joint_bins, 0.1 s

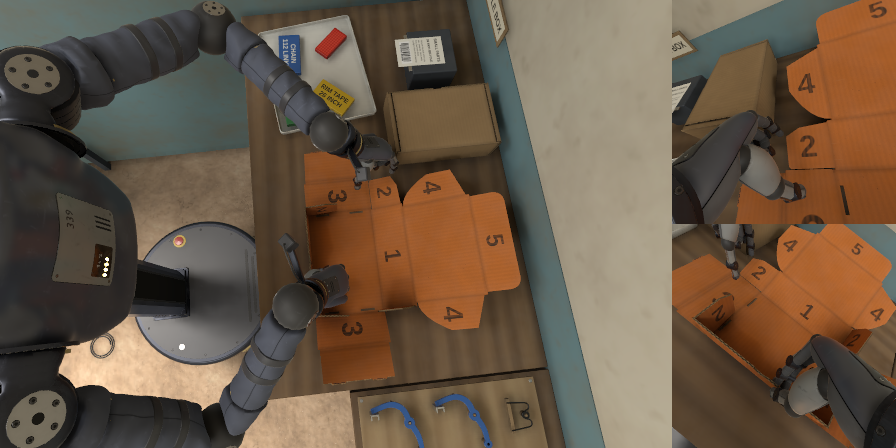R joints 30 20 -37 116 35 -101 44, 447 -62 61, -33 16 -93, 94 19 -30, 0, tips 17 29 123, 21 42 122, 6 41 122, -10 43 56, -22 42 51. L joints 60 40 -74 96 38 -68 85, 607 156 37, 1 -27 -96, -93 -34 9, 53, tips 15 0 125, 15 -93 125, 6 -43 75, -10 -40 66, -21 -40 60. Torso joints 698. Base. Camera 474 -149 902, 3 23 -97, 99 -12 0

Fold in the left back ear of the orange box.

128 128 128 128 128 128 128 0 128 128 128 128 128 128 128 128 128 128 128 128 128 128 128 127 126 127 128 125 127 130 143 128 128 128 128 128 128 128 128 128 128 128 128 128 128 128 128 128 128 128
